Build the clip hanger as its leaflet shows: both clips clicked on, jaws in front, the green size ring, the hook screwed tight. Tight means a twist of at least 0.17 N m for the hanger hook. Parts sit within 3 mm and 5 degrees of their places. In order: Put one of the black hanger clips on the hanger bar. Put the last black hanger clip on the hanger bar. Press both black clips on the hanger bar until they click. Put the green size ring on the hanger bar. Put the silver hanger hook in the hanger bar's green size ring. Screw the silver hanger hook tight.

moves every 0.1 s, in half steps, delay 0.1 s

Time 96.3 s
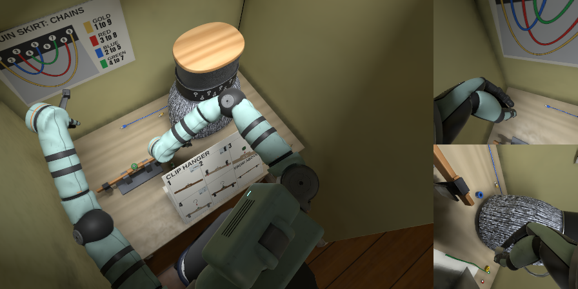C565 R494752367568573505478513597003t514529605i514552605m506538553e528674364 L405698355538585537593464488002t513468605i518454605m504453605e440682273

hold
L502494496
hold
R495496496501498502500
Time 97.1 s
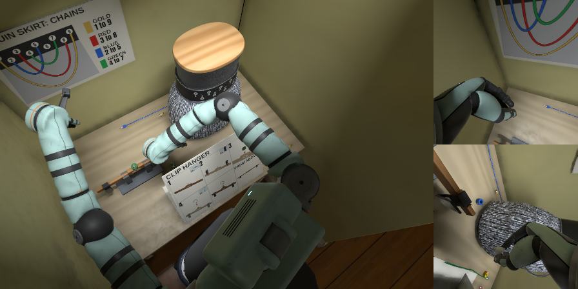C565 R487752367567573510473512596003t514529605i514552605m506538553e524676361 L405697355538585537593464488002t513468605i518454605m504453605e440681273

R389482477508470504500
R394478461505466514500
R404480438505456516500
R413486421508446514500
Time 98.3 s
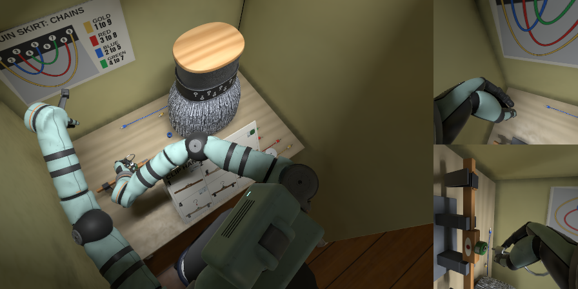C565 R440754343535573558417495556003t514529605i514552605m506538553e505689334 L405697355538585537593464488002t513468605i518454605m504453605e440681273

Rt500504499i500495499m500499501
Rm500499502
hold
Rm500500502
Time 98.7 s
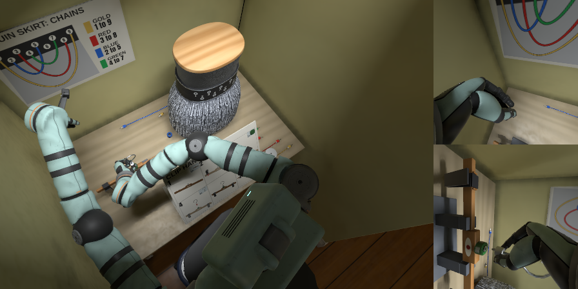C565 R440754343535573558417495556004t514528605i513552606m506537553e505689334 L405697355538585537593464488002t513468605i518454605m504453605e440681273

R506496501
hold
hold
R503496500499500498500
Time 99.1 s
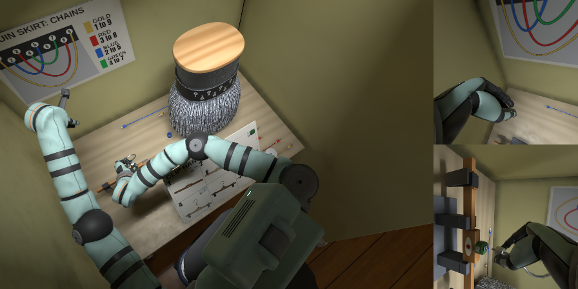C565 R441754343535574558417495556004t514528605i513552606m506537555e505689335 L405697355538585537593464488002t513468605i518454605m504453605e440681273

R502504503497502492500
R504512505496502488500
R502510503
R503506500
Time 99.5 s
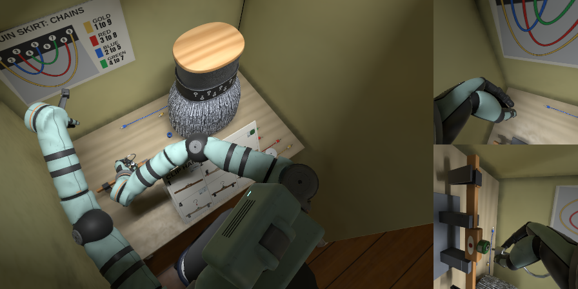C565 R441756344539573556418500557004t514528605i513552606m506537556e505690334 L405697355538585537593464488002t513468605i518454605m504453605e440681273

R503504500
R503502500
R503504500
R503504498
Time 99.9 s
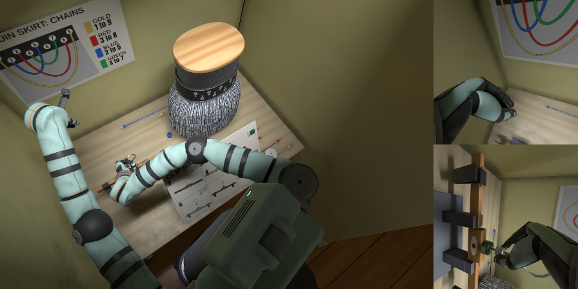C565 R441757344540573556418501557004t514528605i513552606m506537556e505692333 L405697355538585537593464488002t513468605i518454605m504453605e440681273

R503504498
R503504500
R503502500
hold
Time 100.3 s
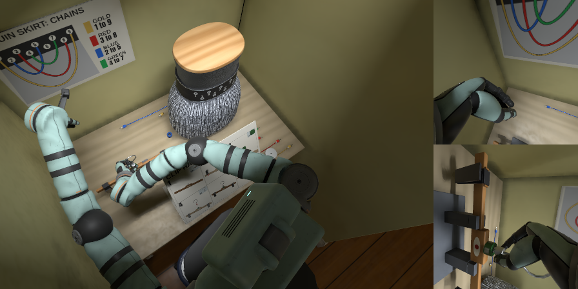C565 R441759344540573556418501557004t514528605i513552606m506537556e505693332 L405697355538585537593464488002t513468605i518454605m504453605e440681273

Ri501493498
Rt500506498i501492497
Rt500507498i501491497m500500499
Rt500509497
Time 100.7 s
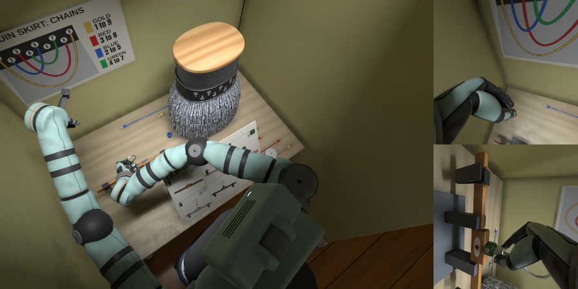C565 R440759344539573556418501557004t513528605i513551605m506537556e505693332 L405697355538585537593464488002t513468605i518454605m504453605e440681273

R504498499500502500500t500507498i501493498
Rt500502499i500498499
Rt500499500i500501500m500500501
Rt500498500i500501500
Rt501498500i500502500
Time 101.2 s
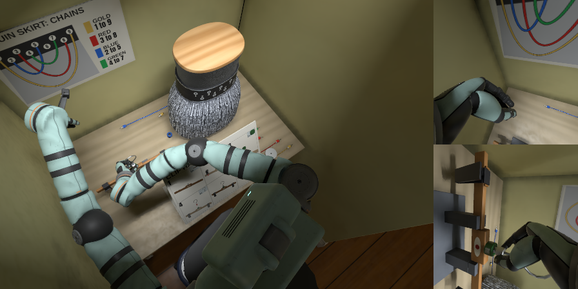C565 R441760344540573556418501557005t512527605i513552605m506537555e505694332 L405697355538585537593464488002t513468605i518454605m504453605e440681273

Rt501497500i500502500
Rt500494500i500505500m500500501
Rt500493500i500506500m500500502
Rm500501503
Rm500500505
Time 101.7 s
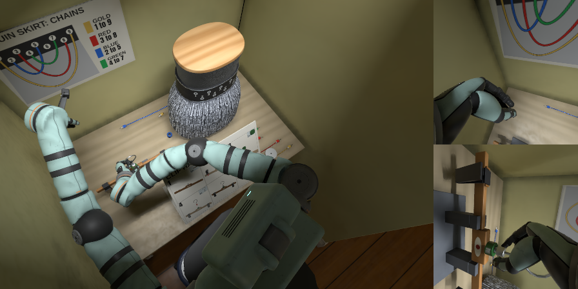C565 R441760344540573556418501557013t513522605i513557605m506537557e505694332 L405697355538585537593464488002t513468605i518454605m504453605e440681273

R502496499t500499500
R498488491
R492476483m499500502
R487468477
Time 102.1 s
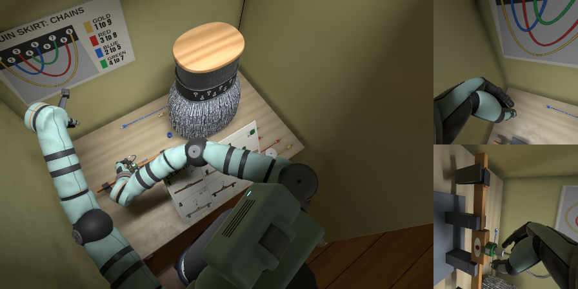C565 R440759343540573556418501557017t513519605i513560605m506537561e504693331 L405697355538585537593464488002t513468605i518454605m504453605e440681273

R485464474m500500501
R486464473e494502479
R488468479e494504482
R496480488e496502488
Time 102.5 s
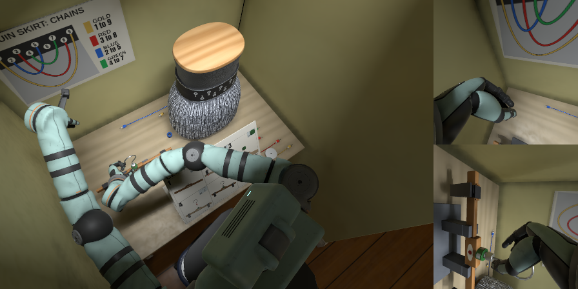C565 R436752338540573556418501557017t513519605i513560605m505537562e502692327 L405697354538585537593464488002t513468605i518454605m504453605e440681273

hold
R503496500
hold
hold
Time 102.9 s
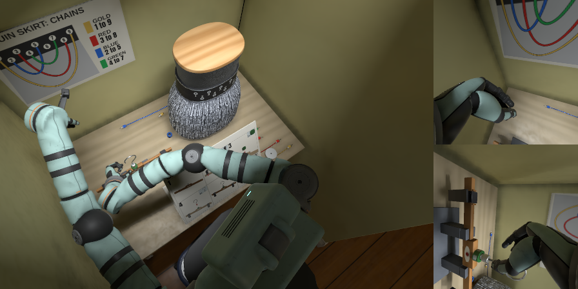C565 R435750336540572556418501557017t513519605i513560605m505537562e502692326 L405697355538585537593464488002t513468605i518454605m504453605e440681273

R504496499
Rt500497500i500504501m500500503
Rt500488502i501514502m499503518
Rt500478501i502520501m498521536
Rt500476499i505523498m498541537
Rt500482497i504516497m499548523
Rm500529507
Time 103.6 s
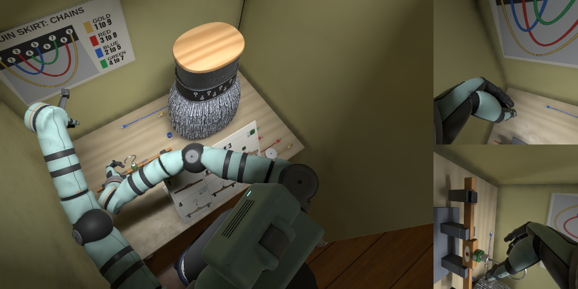C565 R435750336540572556418501557056t513499606i515581607m503555598e502692326 L405697355538585537593464488002t513468605i518454605m504453605e440681273

Rm500517500
hold
R504496499499496498500
R506492501499484493500
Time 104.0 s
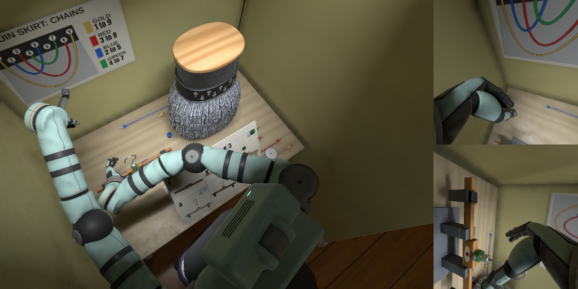C565 R435750336540573556418501557081t513489603i518589604m503588606e502692326 L405697355538585537593464488002t513468605i518454605m504453605e440681273

R507486502500470487500
R508482501498456481500
R510480503498446474500t500503501i500497501m500497500
R511478504498440471500
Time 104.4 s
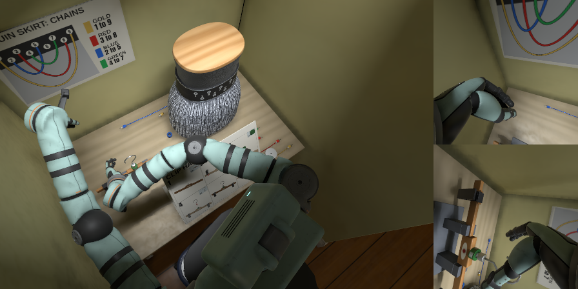C565 R436748336533569564408509538081t513489603i518589604m503590605e504688333 L405697354538585537593464488002t513468605i518454605m504453605e440681273

R511476504496438472500t500507501
R512476506496440472500t500506501i500495500m500495500e529472551
R511478507498440471500t500506500
R509478505497440470500t500505500i500496500m500495500
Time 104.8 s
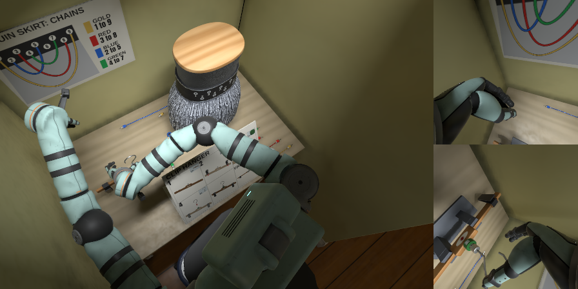C565 R437744338518565574404528498079t513494604i518586605m503587605e510682346 L405697355538585537593464488002t513468605i518454605m504453605e440681273

R511480504495440471500t500504500i500495500m500493500
R509480505496442472500t500505500i500495500m500495500
R509480505498444474500t500505500i500493500m500494500
R508480507496446475500t500505500m500495500
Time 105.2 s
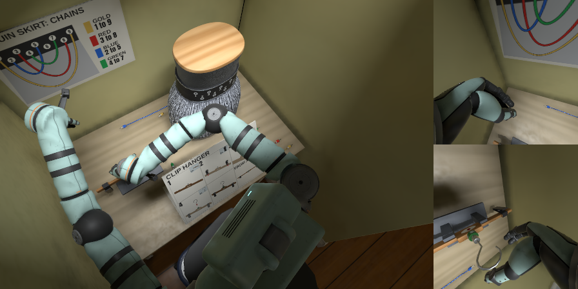C565 R438740339497565576423547457066t513500605i518579605m503579605e516678354 L405697355538585537593464488002t513468605i518454605m504453605e440681273

R506482505496448475500t500505500i500495500m500493500
R506482505499446476500t500505500i500495500
R508480507499444476500t500507500i500493500m500493500
R509478508498442474500t500504500i500495500
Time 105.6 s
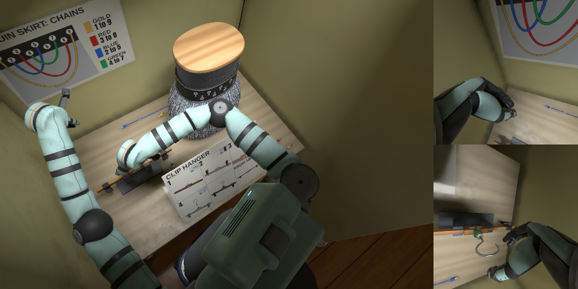C565 R439736340477569568463558428052t513507605i518571605m503571605e520677358 L405697355538585537593464488002t513468605i518454605m504453605e440681273

R508478507498440471500t500506500i500494500m500493500
R508478507498438471500t500510500i500495500
R508476507498438471500i500495500m500495500
R507478509498438471500t500504500i500495500m500495500
